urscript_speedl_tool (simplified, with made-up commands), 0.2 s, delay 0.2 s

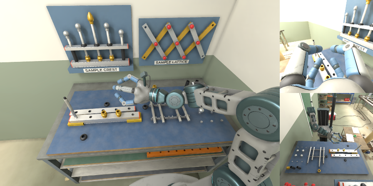R -96 389 449, -92 13 38, 35 70 62, 40, tips 0 -29 157, 30 0 157, 0 30 157, -30 0 157. Base. Head -5 43. Camera 683, 0 68 73, 100 0 0

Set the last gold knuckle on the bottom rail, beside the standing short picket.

speedl(in_tool([0.003, 0.003, 0.002, 0.00, 0.00, 0.00]), a=5)
rq_move(187)
set_thumb([0.000, -0.013, 0.001])
set_index([0.011, 0.000, 0.000])
set_middle([0.000, 0.011, 0.000])
set_ring([-0.011, 0.000, 0.000])
set_base([0.000, 0.000, 0.00])
set_head([0.00, 0.00])
